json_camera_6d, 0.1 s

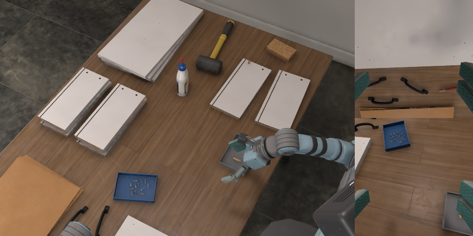R 160 143 1420, -63 33 70, 30 -73 61, 120. L -221 402 1189, 3 58 81, -51 71 -49, 120. Camera 1413, -3 -58 -81
{"right": {"position": [0.160, 0.143, 1.420], "rotation": [-0.717, -0.600, -0.356, 0.303, -0.728, 0.615], "gripper": 0.120}, "left": {"position": [-0.221, 0.402, 1.189], "rotation": [0.863, 0.398, -0.312, -0.505, 0.710, -0.490], "gripper": 0.120}}

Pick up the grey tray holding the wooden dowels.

{"right": {"position": [0.169, 0.127, 1.434], "rotation": [-0.687, -0.649, -0.328, 0.432, -0.727, 0.533], "gripper": 0.120}, "left": {"position": [-0.221, 0.402, 1.188], "rotation": [0.863, 0.399, -0.312, -0.505, 0.710, -0.490], "gripper": 0.120}}
